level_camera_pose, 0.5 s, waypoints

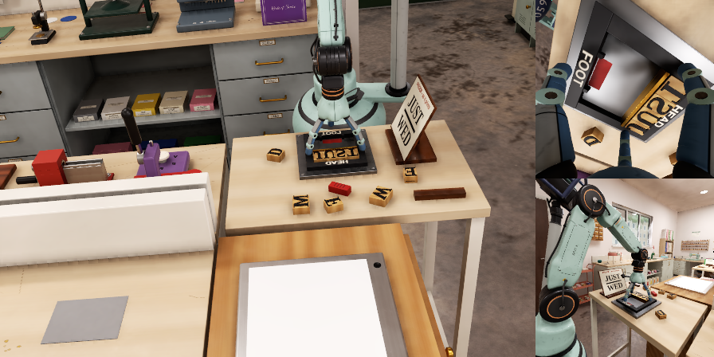R 103 858 1454, -1 100 10, 1 10 -100, 142, tips 0 -85 145, 74 43 145, -74 43 145. Base. Camera 904, -6 55 83, 100 10 0
R526714614499600510501510400142t500500500i500500500m500500500 B500500500

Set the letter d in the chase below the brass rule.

R526711614499600510500510400142
